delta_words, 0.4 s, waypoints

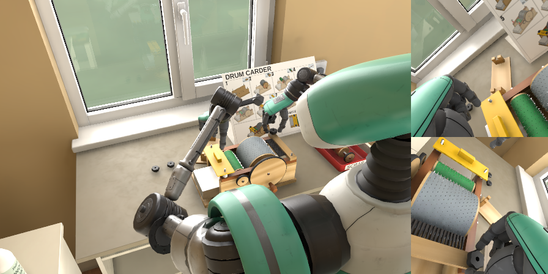R 210 666 932, 1 100 2, -100 1 -6, 17, tips 15 24 124, 15 68 125, 7 45 70, -10 42 62, -22 41 55. L 8 601 800, -2 100 -2, 32 -1 -95, 35, tips 15 -12 124, 15 -81 125, 7 -43 74, -10 -41 66, -21 -39 60. Base. Camera 1655, -3 59 80, 100 5 0

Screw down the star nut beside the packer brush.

R right 0 close 11t481508500i518492500m500500500r500500500l500500500 L right 0 open 1t500500500i500500500m500500500r500500499l500500500 B500500500
